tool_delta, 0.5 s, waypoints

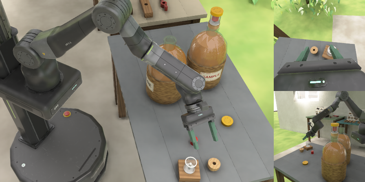R 254 1009 612, 31 67 -67, -91 -1 -42, 72. Camera 1171, 0 76 65, 100 0 0

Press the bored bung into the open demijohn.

R456459559489497511500
